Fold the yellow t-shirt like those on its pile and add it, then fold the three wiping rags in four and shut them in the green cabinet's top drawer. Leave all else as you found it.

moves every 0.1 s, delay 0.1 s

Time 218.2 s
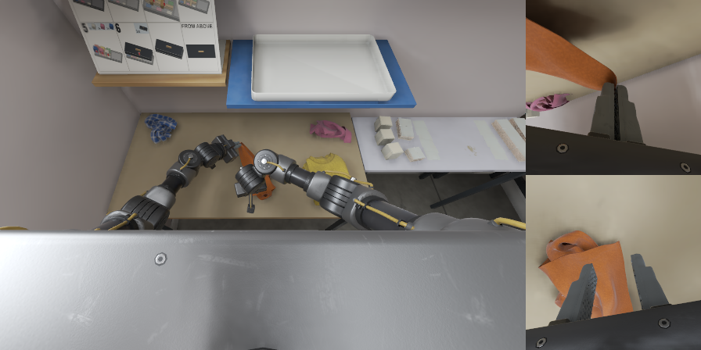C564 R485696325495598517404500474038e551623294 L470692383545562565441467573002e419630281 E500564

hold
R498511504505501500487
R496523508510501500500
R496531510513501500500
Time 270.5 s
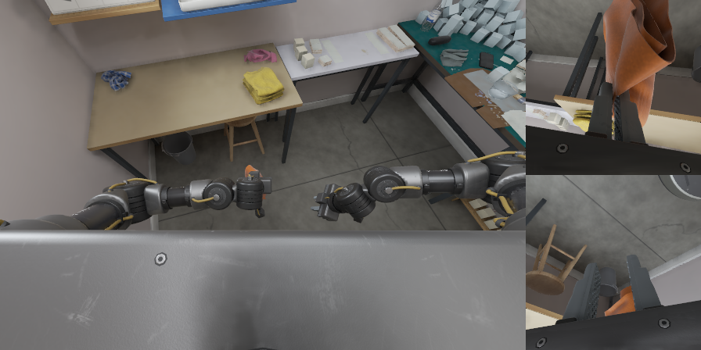C564 R546678308474593526466516407029e627592293 L493672329508582557400508503005e412623290 E500564

B500500439
B500500436
B500499433
B500499430
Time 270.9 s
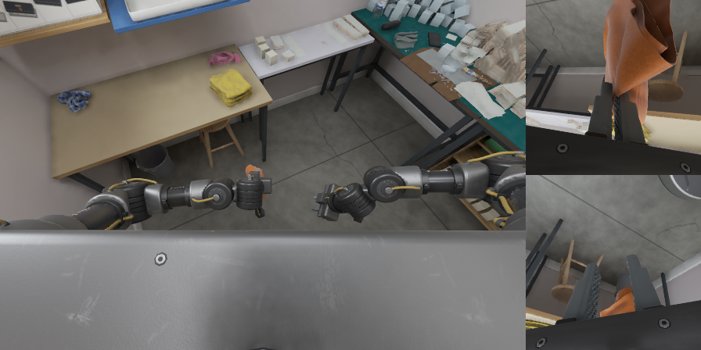C564 R546678308474593526466516407029e625592296 L493672329508582557400508503005e410623288 E500564

R501500499 B500499428
L501500500 B499499426
B499499422
B500499420
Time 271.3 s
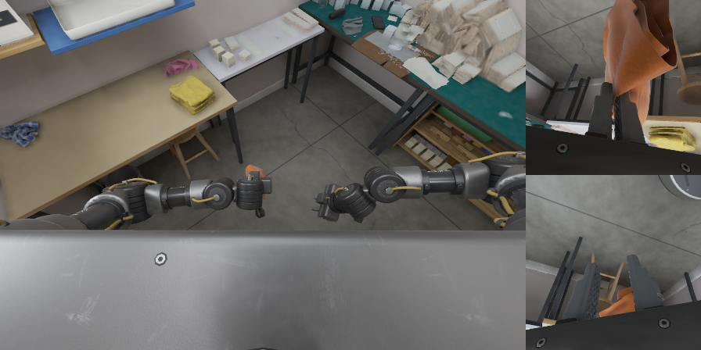C564 R546678307474593526466516407029e627592293 L494672329508582557400508503005e412623290 E500564

B500499419
B500499417
B499499414
R500500499500501500500 B500499413
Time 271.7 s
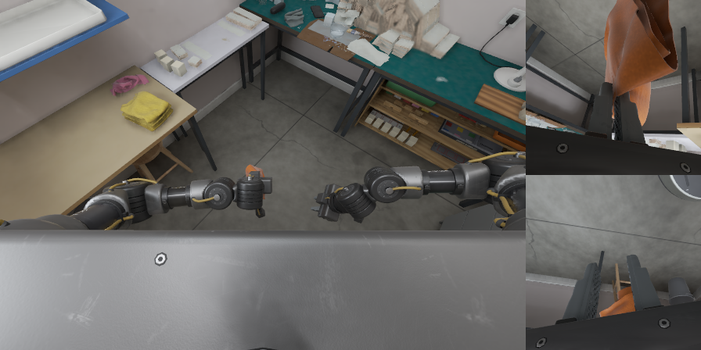C564 R546678307474593526466516407029e624592296 L494672329508582557400508503005e410623287 E500564

B499499411
B500499410
B499499409
B500499409
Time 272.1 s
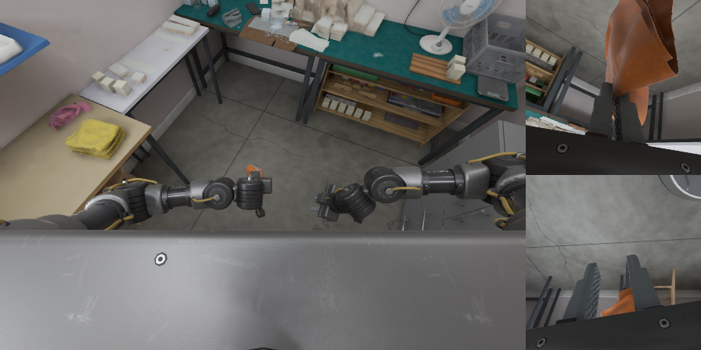C564 R546678307474593526465516408029e624592297 L494672329508582557400508503005e409623287 E500564

B499499406
R500499500 B499499406
B499499406
B499499406
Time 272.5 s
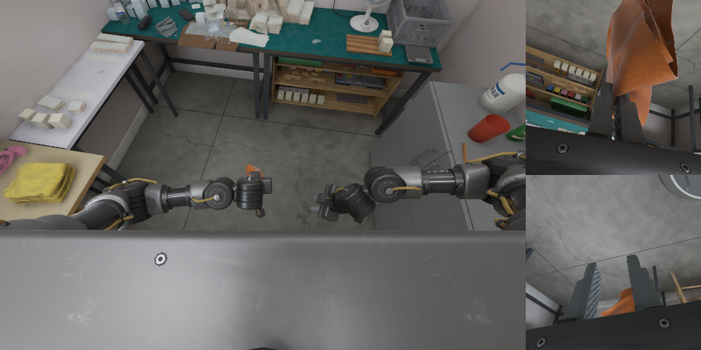C564 R546678307474593526465516408029e627592293 L493672329508582557400508503005e412623290 E500564

B499499405
B499499405
B499499405
B499499407
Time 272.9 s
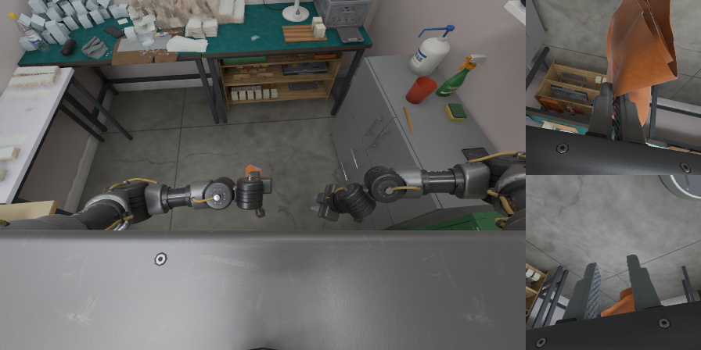C564 R546678307474593526465516408029e627592293 L494672329508582557400508503005e412623290 E500564

B499499408
B499499409
B499499409
B499499410
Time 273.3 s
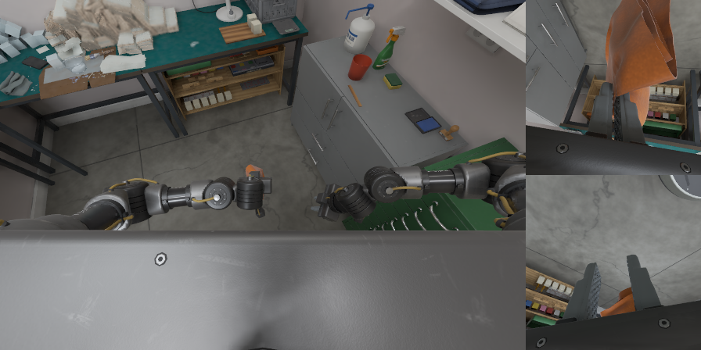C564 R546678307474593526465516408029e627592293 L494672329508582557400508503005e412623290 E500564

B499498411
B499498414
B499498415
B499498416
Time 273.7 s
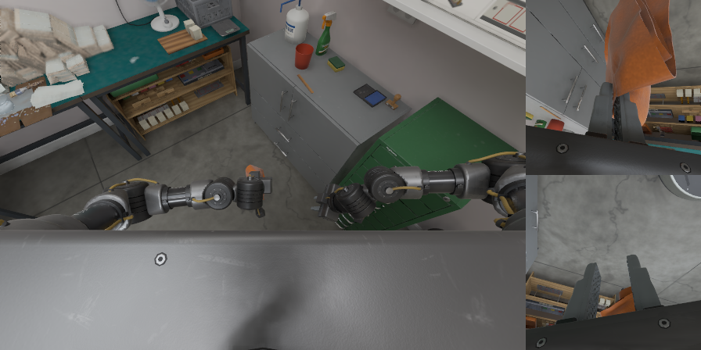C564 R546678307474593526465516408029e626592293 L493672329508582557400508503005e412623290 E500564

B499498418
B499498420
B499498423
B499498425
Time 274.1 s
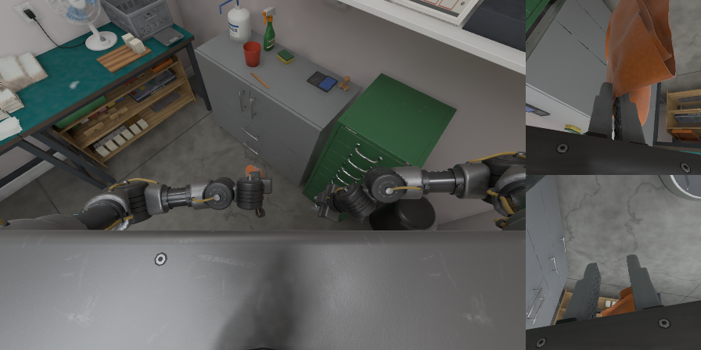C564 R546678307474593526465516408029e627592293 L493672329508582557400508503005e412623290 E500564

B499498428
B499498430
B499498434
R499500500 B498498436
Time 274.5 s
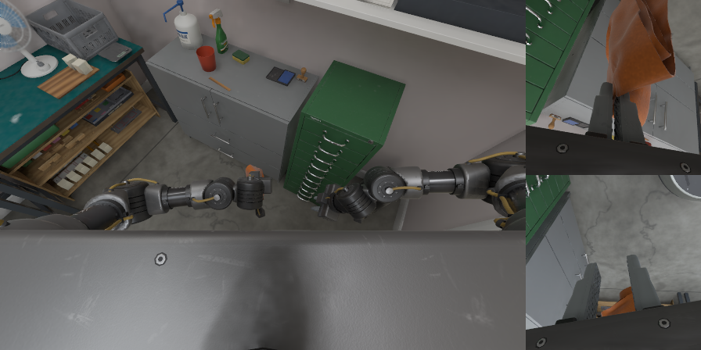C564 R546678307474593526465516408029e625592296 L494672329508582557400508503005e410623288 E500564

B498498440
B498498443
B498497444
B498497449
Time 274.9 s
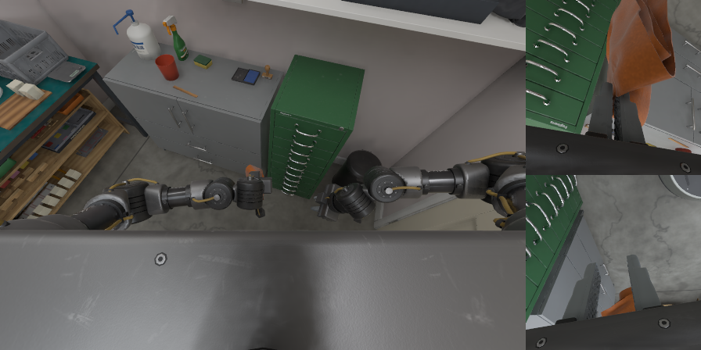C564 R546678307474593526465516408029e626592293 L494672329508582557400508503005e412623290 E500564

B498497451
B498497455
B498497459
L499500499 B498497463
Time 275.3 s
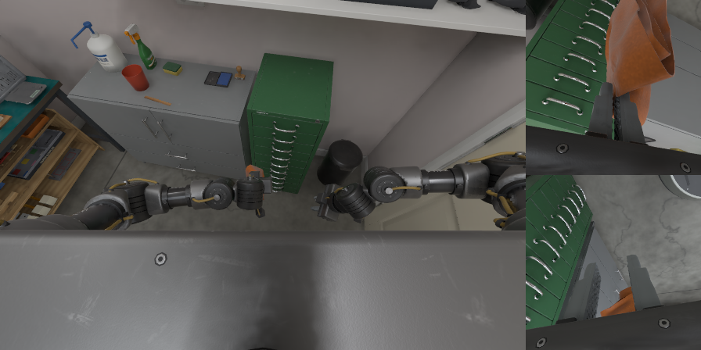C564 R546678307474593526465516408029e625592295 L494672329508582557400508503005e411623289 E500564

B498497467
R499500500500499500500 B499497470
B499497474
B499497478
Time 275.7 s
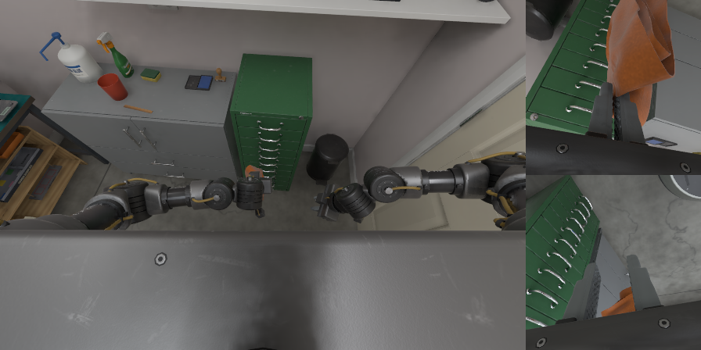C564 R546678308474593526466516407029e626592294 L493672329508582557400508503005e411623290 E500564

B499497483
R499500500 L498499500 B499497486
B499497491
B499497494
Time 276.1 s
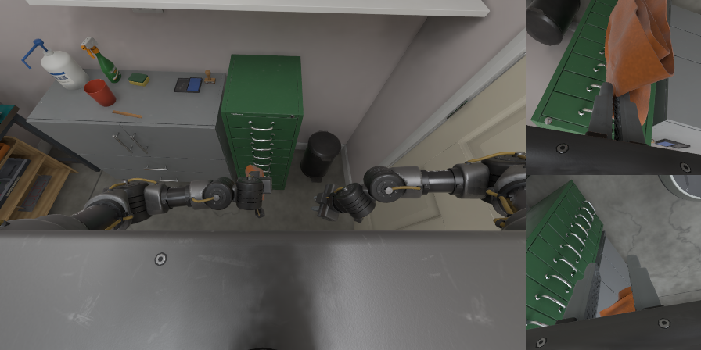C564 R545678308474593526466516407029e626592293 L493672329508582557400508503005e411623290 E500564

hold
hold
hold
B500500500
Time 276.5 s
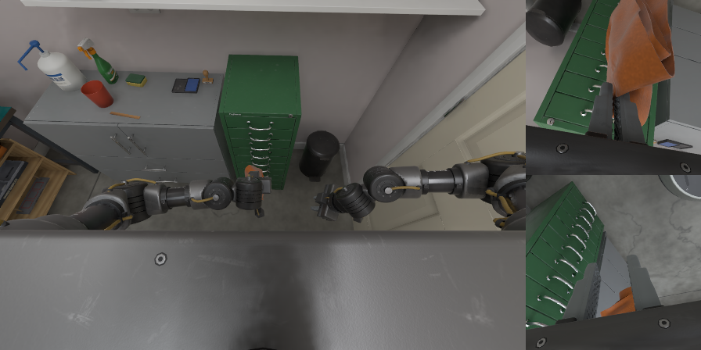C564 R545678308474593526466516407029e626592293 L493672329508582557400508503005e411623290 E500564

hold
E500494
E500474
E500450
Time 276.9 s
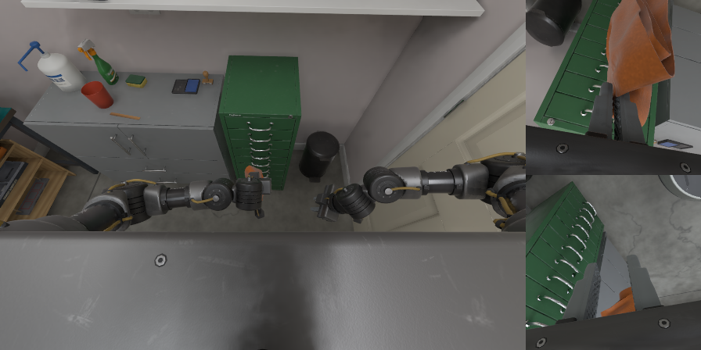C563 R545679307474593526466516407029e626593293 L493672329508582557400508503005e411624290 E500563

E500435
E500443
hold
hold
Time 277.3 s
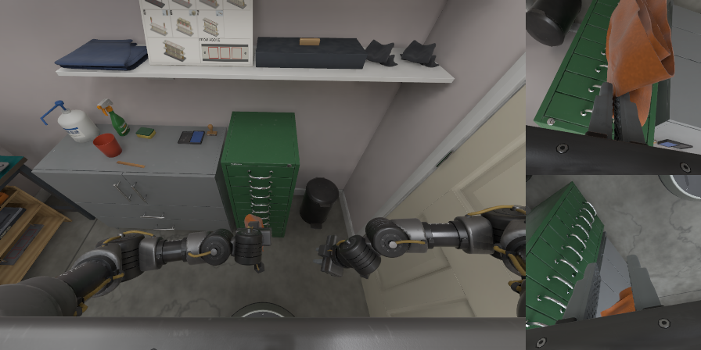C550 R545683304474593526466516407029e626597289 L493676325508582557400508503005e411628286 E500550

hold
hold
hold
hold
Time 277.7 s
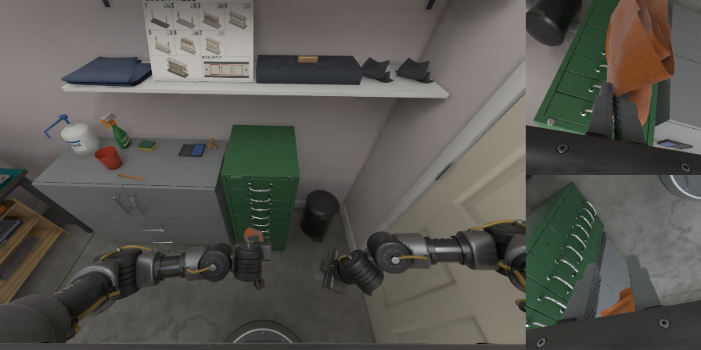C548 R545683303474593526466516407029e626597288 L493677325508582557400508503005e411628286 E500548

hold
B505500500
B517500500
B532500501
B542500506
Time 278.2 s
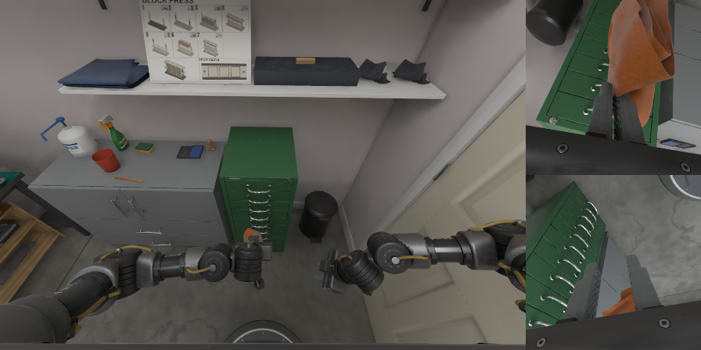C548 R546683304474593526466517408029e626598290 L493676326508581557400508503005e411628286 E500548

B540501508
B527501507
hold
hold
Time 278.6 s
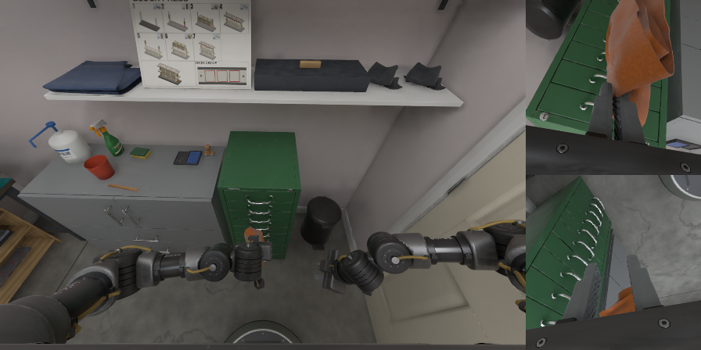C549 R545684301474593525466515407029e626597284 L493678323508583556400508503005e411628281 E500548

hold
hold
hold
hold
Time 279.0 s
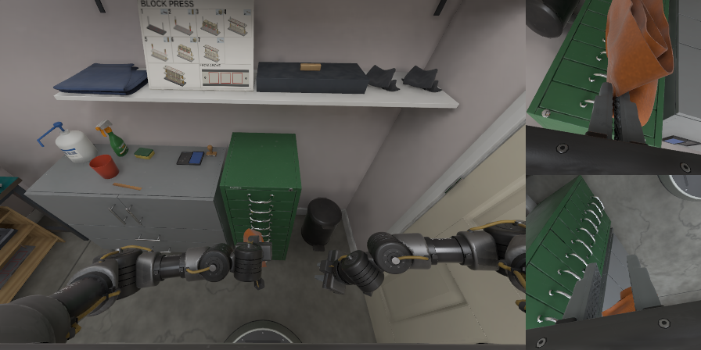C548 R545683304474593526466517407029e626598291 L493676326508582557400508503005e411629288 E500548

hold
hold
hold
hold
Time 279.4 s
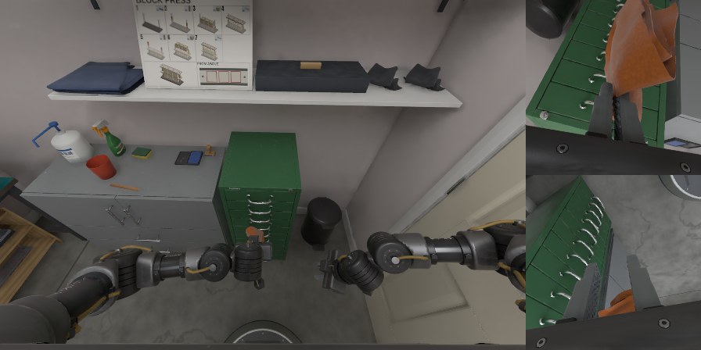C548 R545683303474593526466516407029e626597288 L493677325508582557400508503005e411628285 E500548

hold
B500500500
hold
hold
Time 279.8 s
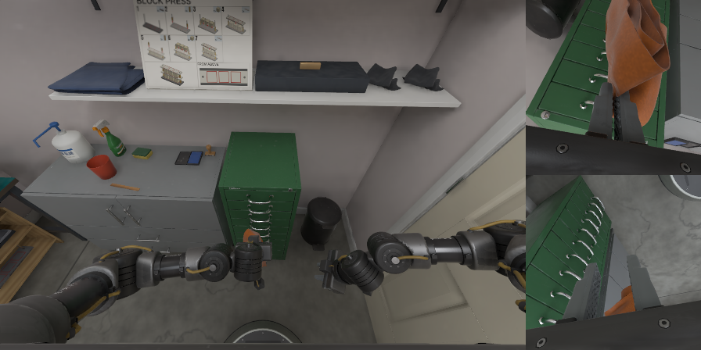C548 R545683303474593526466516407029e626597288 L493677325508582557400508503005e411628285 E500548

hold
hold
hold
hold
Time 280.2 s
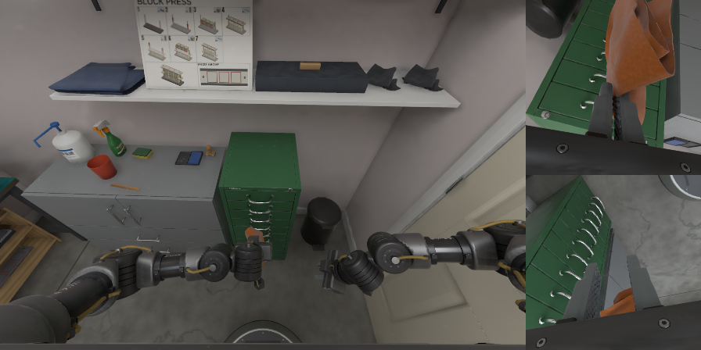C548 R545683303474593526466516407029e626597289 L493677325508582557400508503005e411628286 E500548

hold
hold
hold
hold
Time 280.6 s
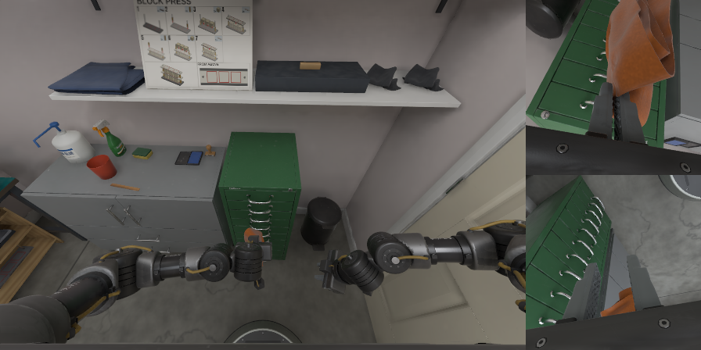C548 R545683303474593526466516407029e626597289 L493677325508582557400508503005e411628286 E500548

hold
hold
hold
hold
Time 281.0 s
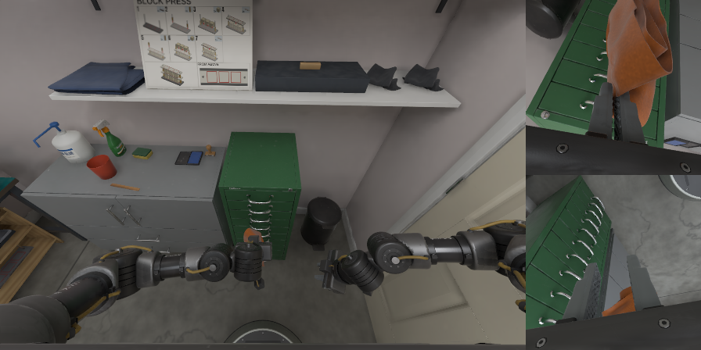C548 R545683303474593526466516407029e626597288 L493677325508582557400508503005e411628286 E500548

hold
hold
hold
hold
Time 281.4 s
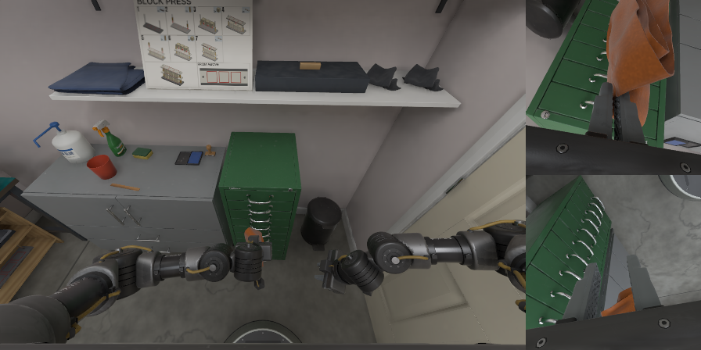C548 R545683303474593526466516407029e626597288 L493677325508582557400508503005e411628286 E500548

hold
hold
hold
hold
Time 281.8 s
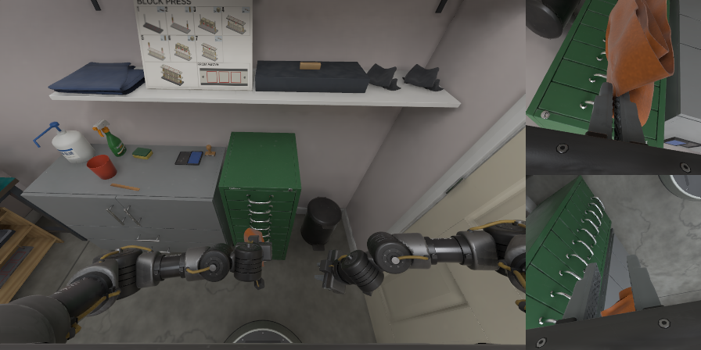C548 R545683303474593526466516407029e626597289 L493677325508582557400508503005e411628286 E500548

hold
hold
hold
hold
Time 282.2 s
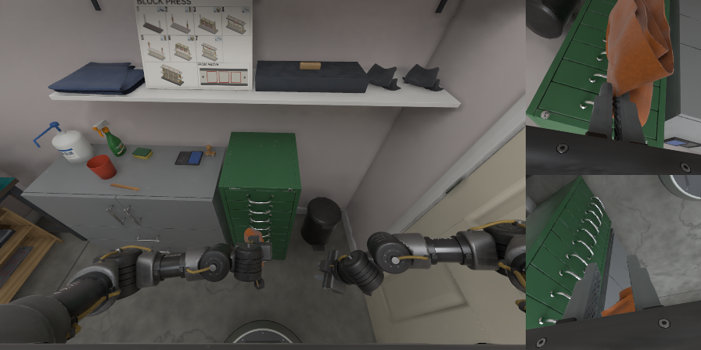C548 R545683303474593526466516407029e626597288 L493677325508582557400508503005e411628286 E500548

hold
hold
hold
hold
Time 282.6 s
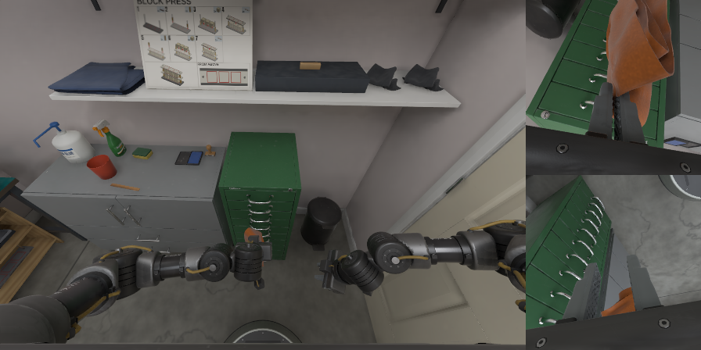C548 R545683303474593526466516407029e626597288 L493677325508582557400508503005e411628286 E500548

hold
hold
hold
hold
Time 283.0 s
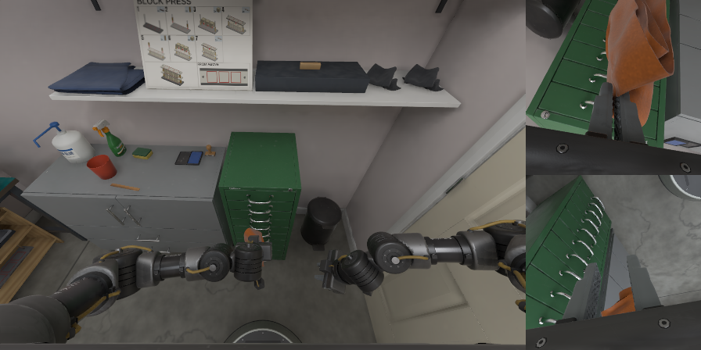C548 R545683303474593526466516407029e626597288 L493677325508582557400508503005e411628286 E500548

hold
hold
R494499512503497500503 L486494503501499501500
R488498524507495501500 L473488506
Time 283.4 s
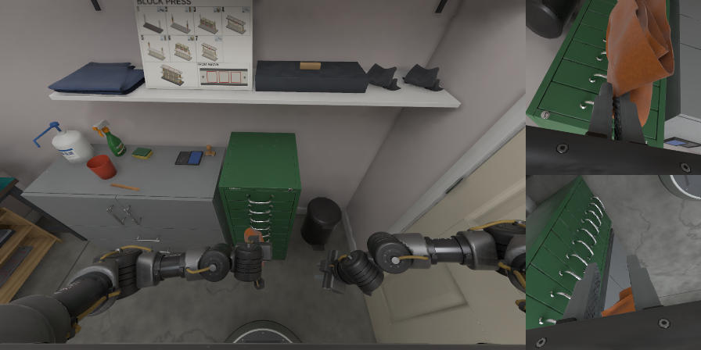C548 R545683304474593526467517407029e626597289 L492676325508582557400508503005e410628286 E500548

R484497534509493501500 L462483508502498501500
R483497534510493501500 L461484508502498501500
R483497534510493501500 L462483509502497502500
R484498533510493501500 L462483509502497502500
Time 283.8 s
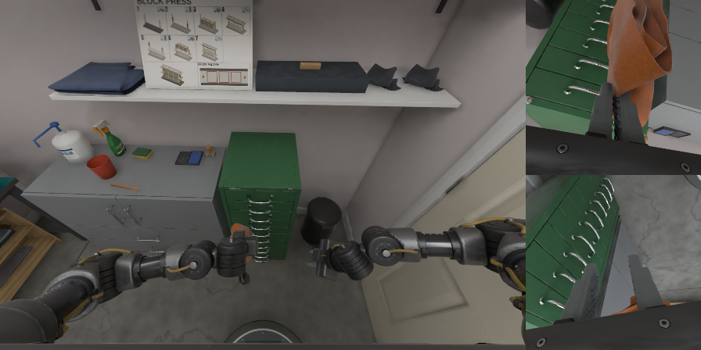C548 R540682315470589534474526407032e624598290 L480671328506581559400507501005e402627283 E500548

R485497533509493501500e490501509 L463483508502497502500
R484497533509493501500e489500511 L462483508
R483497534510493501500e489501510 L462484508502498502500
R483498533510493501500 L462484508502498502500
